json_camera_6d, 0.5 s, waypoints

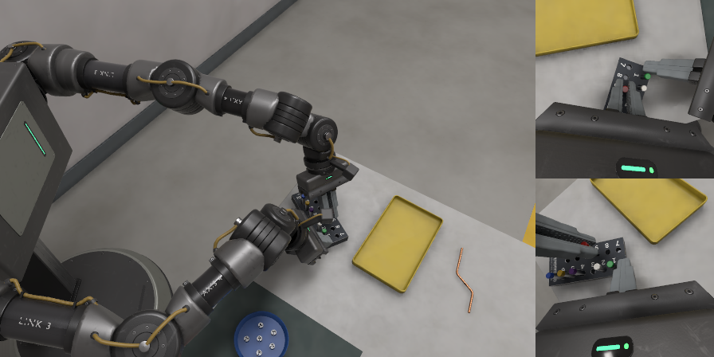R 131 142 939, 61 23 76, 42 72 -55, 0. L 145 81 961, 23 86 46, -87 39 -31, 9. Camera 1663, 1 -61 -79
{"right": {"position": [0.131, 0.142, 0.939], "rotation": [0.672, -0.658, -0.340, 0.423, 0.718, -0.553], "gripper": 0.000}, "left": {"position": [0.145, 0.081, 0.961], "rotation": [0.445, 0.325, -0.835, -0.867, 0.392, -0.309], "gripper": 0.009}}

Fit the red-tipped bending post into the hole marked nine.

{"right": {"position": [0.131, 0.147, 0.945], "rotation": [0.680, -0.655, -0.330, 0.424, 0.718, -0.552], "gripper": 0.000}, "left": {"position": [0.146, 0.091, 0.974], "rotation": [0.445, 0.325, -0.834, -0.867, 0.391, -0.310], "gripper": 0.000}}
